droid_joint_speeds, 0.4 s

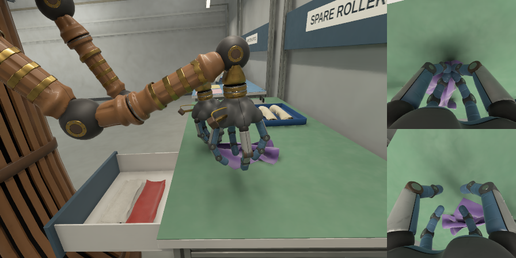R joints -28 32 21 85 -12 -110 -94, 740 -89 902, 7 1 -100, -14 99 0, 65, tips 0 -42 179, 42 0 179, 0 42 179, -42 0 179. L joints 26 21 -45 99 13 -106 -31, 671 145 851, 14 -2 -99, -59 80 -10, 6, tips 0 14 177, 12 -1 177, 0 -12 177, -10 1 176. Torso joints 436. Base. Camera 660 -610 1186, -9 93 -34, 100 7 -7

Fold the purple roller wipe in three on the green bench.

[0.09, 0.06, -0.17, -0.16, 0.05, 0.01, -0.52, 0.66, 0.000, -0.002, 0.000, 0.000, 0.000, 0.000, 0.000, 0.000, 0.000, 0.000, 0.000, 0.000, 0.00, 0.00, 0.00, 0.00, 0.00, 0.00, 0.00, 1.00, 0.000, 0.000, 0.000, 0.000, 0.000, 0.000, 0.000, 0.000, 0.000, 0.000, 0.000, 0.000, 0.001, 0.000, 0.000, 0.000]
